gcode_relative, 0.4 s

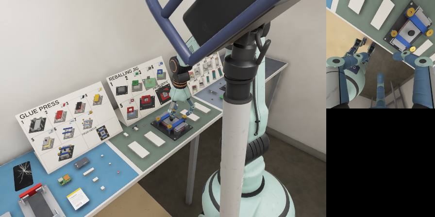R 318 -114 205, 1 0 -100, -2 -100 0, 64, tips 0 -40 142, 35 20 142, -34 20 142. Base. Camera -145 566 839, 51 -62 -59, -78 -63 -1

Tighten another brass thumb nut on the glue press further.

G91 G1 X-6.3 Y2.3 Z6.3 A0.0 B0.0 C0.0 S63.5
M100 (thumb) 0.0 -1.0 0.4
